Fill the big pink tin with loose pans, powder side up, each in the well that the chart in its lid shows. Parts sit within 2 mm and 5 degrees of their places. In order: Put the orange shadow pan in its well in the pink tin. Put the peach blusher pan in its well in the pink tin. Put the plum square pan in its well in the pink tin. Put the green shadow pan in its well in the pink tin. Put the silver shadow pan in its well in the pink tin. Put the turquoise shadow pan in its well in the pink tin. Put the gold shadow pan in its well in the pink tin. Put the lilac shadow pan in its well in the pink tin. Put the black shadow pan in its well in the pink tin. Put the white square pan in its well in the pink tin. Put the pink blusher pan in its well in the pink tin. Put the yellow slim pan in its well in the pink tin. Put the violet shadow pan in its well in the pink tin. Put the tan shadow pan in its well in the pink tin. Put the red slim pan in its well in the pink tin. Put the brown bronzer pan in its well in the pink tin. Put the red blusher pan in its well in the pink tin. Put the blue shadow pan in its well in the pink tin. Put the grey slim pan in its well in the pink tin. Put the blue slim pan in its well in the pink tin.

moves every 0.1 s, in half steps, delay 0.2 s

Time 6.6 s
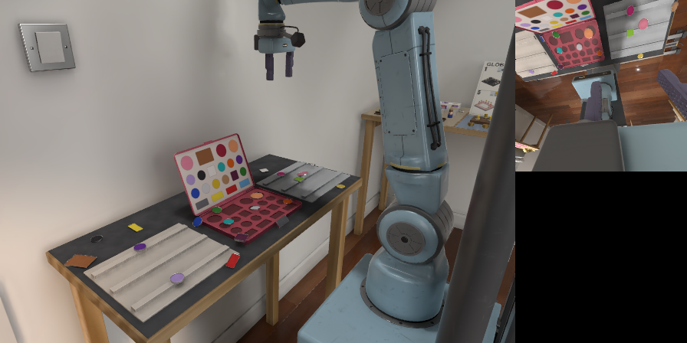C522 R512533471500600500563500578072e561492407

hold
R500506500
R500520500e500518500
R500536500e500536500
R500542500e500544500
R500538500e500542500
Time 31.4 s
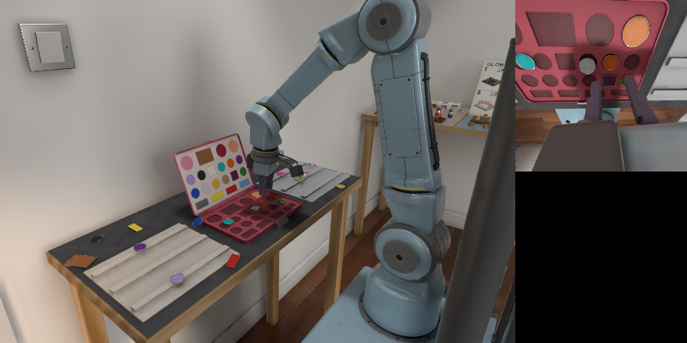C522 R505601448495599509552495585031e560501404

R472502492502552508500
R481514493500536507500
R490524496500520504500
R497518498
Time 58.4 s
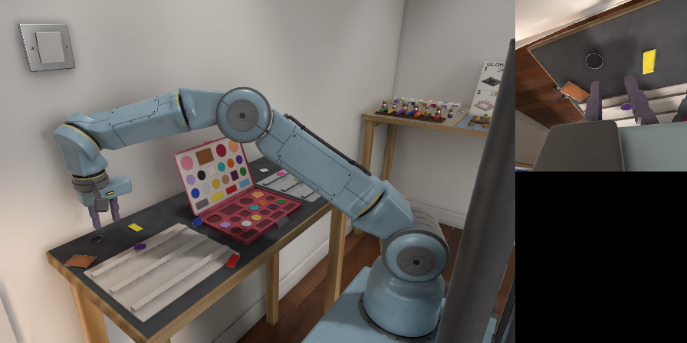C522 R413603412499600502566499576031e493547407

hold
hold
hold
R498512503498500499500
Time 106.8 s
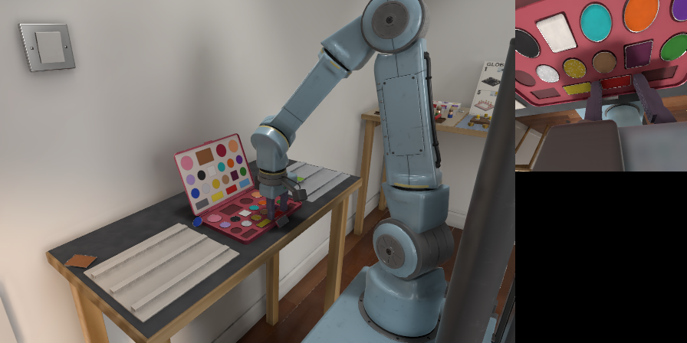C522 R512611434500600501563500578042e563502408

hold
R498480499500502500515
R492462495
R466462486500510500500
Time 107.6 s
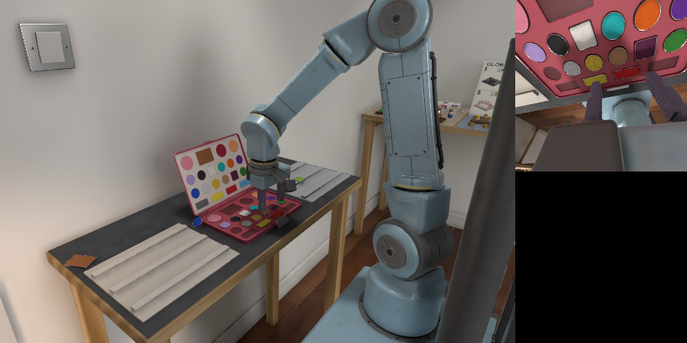C522 R502603431500600500571500571057e560502408

R403500463500528500500
R400500463500530500500
R399500462499530502500
R403500463499530502500
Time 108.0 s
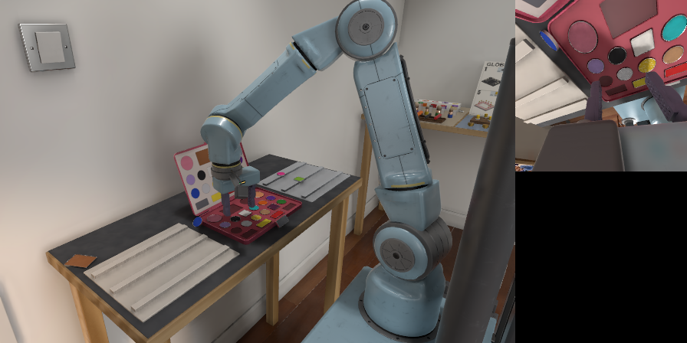C522 R481603423501600501584499554057e545507413

R403500463500530500500
R400500463500530500500
R402502464499528502500e427544496
R403500463501528503500e427546492
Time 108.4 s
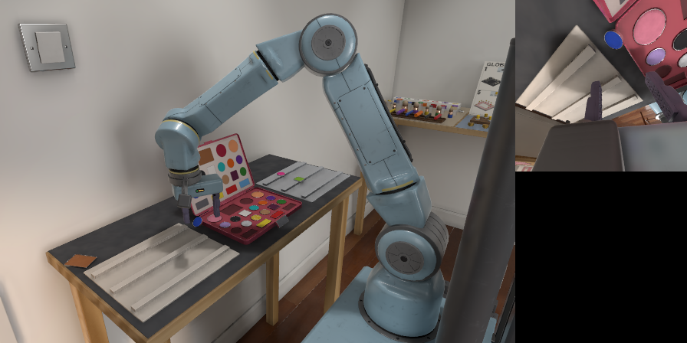C522 R459603415501600500594499534057e528515414

R403500463500528500500
R403500463500528500500
R400502463500530500500
R405500464499528502500
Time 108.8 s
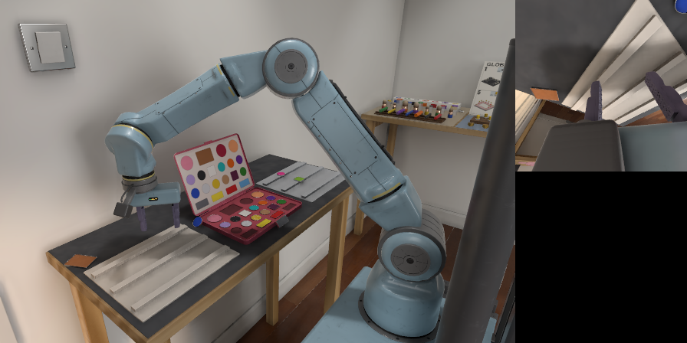C522 R438603407501600500599499513057e512526410

R405500467499528502500
R417502471501524503500
R429504474502520501500
R442508480502518501500
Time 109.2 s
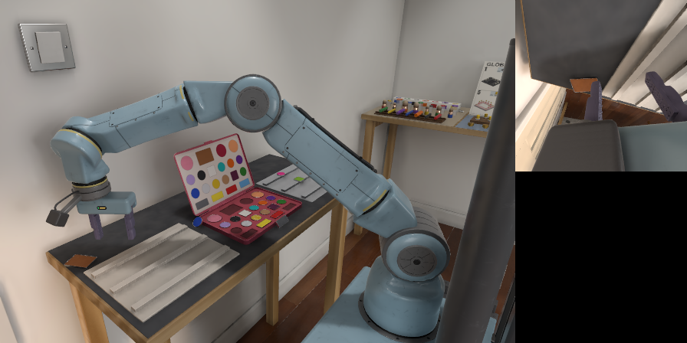C522 R417603400501600500600499491057e496542403

R459522486499512502500
R480522494499506502500
R492512497
hold
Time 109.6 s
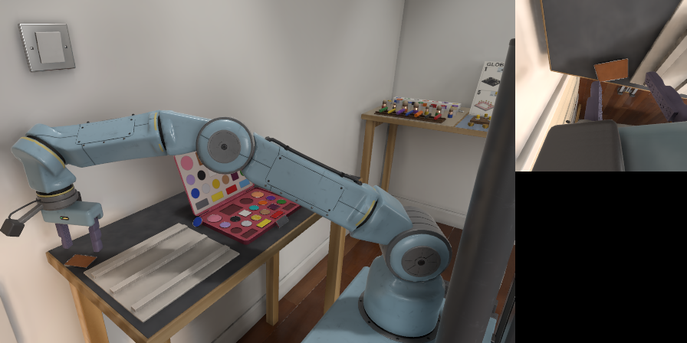C522 R407606396500600500598500480057e488554398

hold
hold
R496510502
R493522503
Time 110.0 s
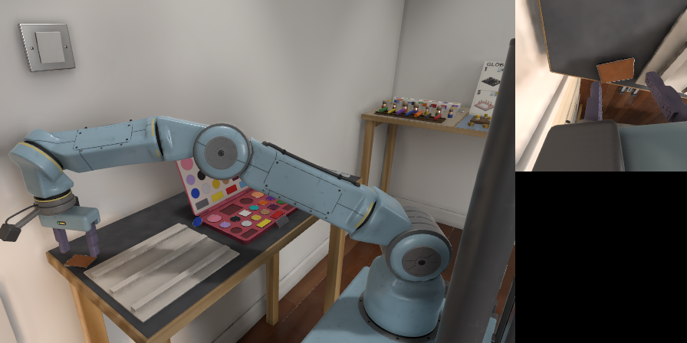C522 R406607395500600500598500480057e487554398

R495526504
R498520503
R499514502
R498510499500498500492
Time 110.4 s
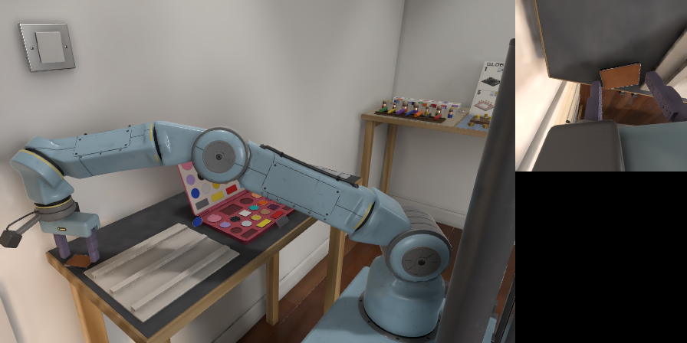C522 R405611396500600500598500480057e486557398

R500504500
R500502500
hold
R500498500500500500496
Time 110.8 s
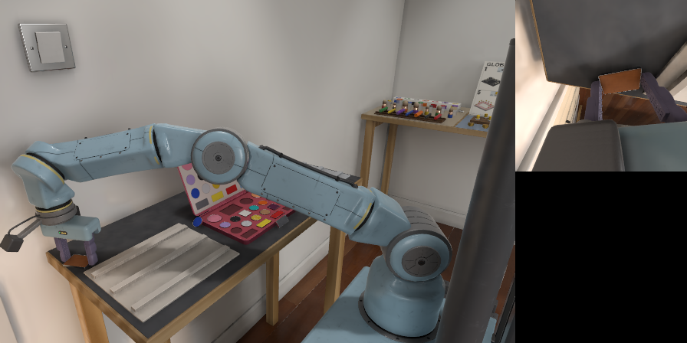C522 R405613396500600500598500481052e486557398

R500482500
R508466503500498500500
R529462514500490500500
R554470527500482500500
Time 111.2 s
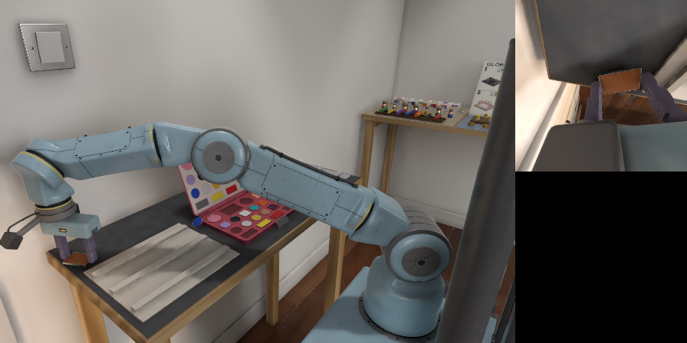C522 R406609396500600500598500481051e487555398

R572480536500476500500e563412549
R584490539500472500500e570416551
R589496542498468499500
R594496542498466499500
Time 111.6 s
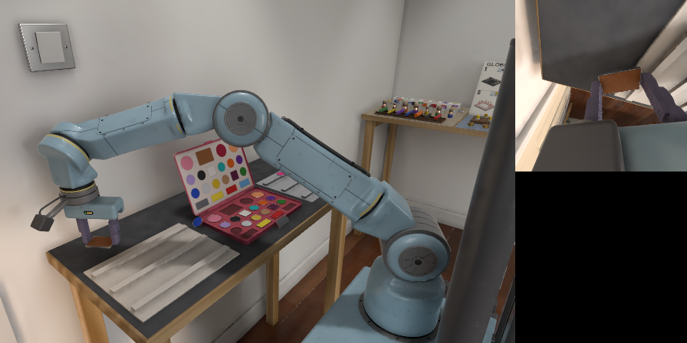C522 R420605403500600500600500498051e500538407

R594498545500468500500
R596498546501468498500
R594496545501468498500
R596498546498466499500
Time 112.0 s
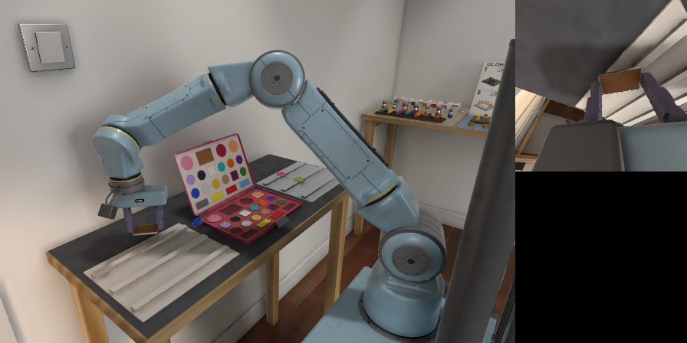C522 R440604413499600500597501523051e516523414

R595496548498466499500
R593496551501466498500
R589494554501462498500e571468519
R586492559500458500500
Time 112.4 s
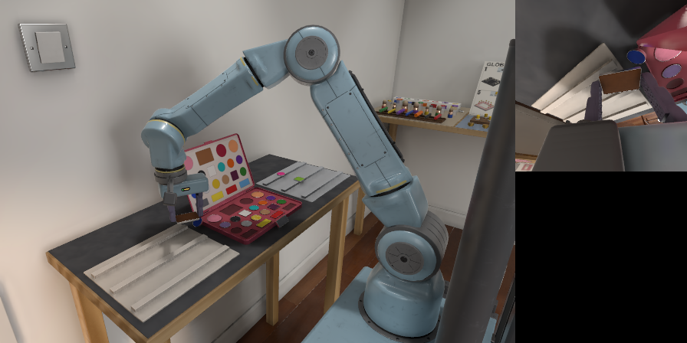C522 R461604423500600499588500547051e533514418

R576492564500458500500
R565492562500458500500
R545504552503466499500
R526518530503480499500
